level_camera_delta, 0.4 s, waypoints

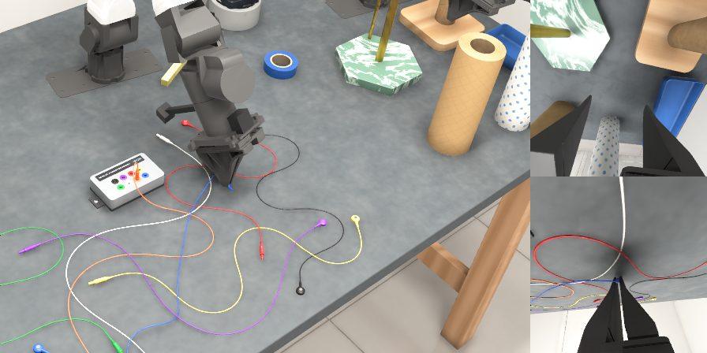R 57 978 980, 46 83 -32, 56 1 83, 5. L 472 858 1345, 0 100 -4, 81 3 59, 75. Camera 1793, 9 70 71, 99 -12 0

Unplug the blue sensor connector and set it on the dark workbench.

R500502500501500500515
